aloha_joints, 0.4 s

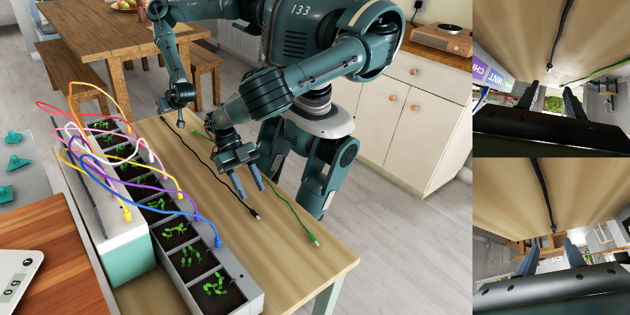R joints 79 49 -126 117 50 -105 -9, 320 -377 55, 1 -76 -64, 100 1 1, 48. L joints 86 4 -129 101 86 -102 10, 324 160 64, 0 77 -64, -100 1 0, 48. Torso joints 465. Base. Camera 727 670 673, -45 -65 -61, -82 57 0
[1.497, 0.063, -2.256, 1.758, 1.505, -1.772, 0.179, 0.44, 1.380, 0.859, -2.205, 2.041, 0.879, -1.829, -0.149, 0.44, 0.465, 0.000, 0.000, 0.000]

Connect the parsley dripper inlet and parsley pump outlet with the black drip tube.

[1.484, 0.060, -2.271, 1.709, 1.482, -1.761, 0.134, 0.44, 1.383, 0.843, -2.198, 2.002, 0.881, -1.819, -0.178, 0.44, 0.465, 0.000, 0.000, 0.000]
